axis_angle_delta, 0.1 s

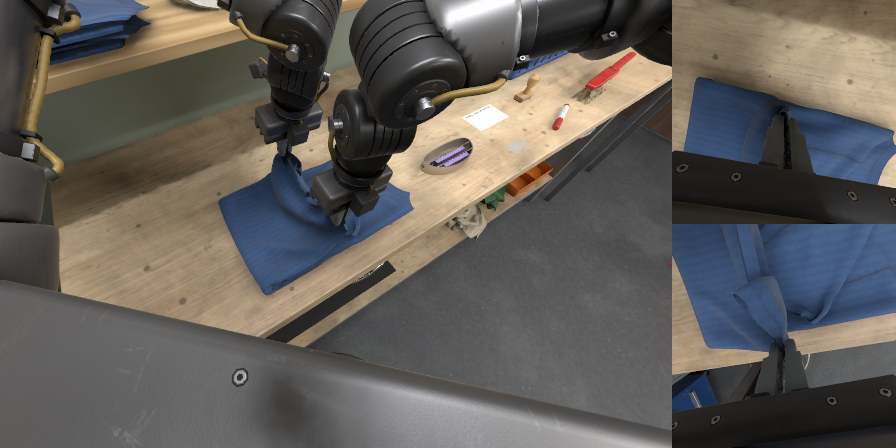R 386 62 286, 4 17 -98, 70 -71 -9, 5. L 533 210 285, 18 30 -94, 70 -71 -10, 4. Base. Head 12 57. Camera 118 15 684, 53 11 -84, 20 -98 0

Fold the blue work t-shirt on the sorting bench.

right position: 2.3 -2.1 -1.1; rotation: 0.59 0.81 -0.01 1.4; gripper: 0.0
left position: 2.3 -2.1 -1.1; rotation: 0.49 0.87 0.00 1.4; gripper: 0.1
base: 0.0 0.0 0.0
head: -0.1 0.0
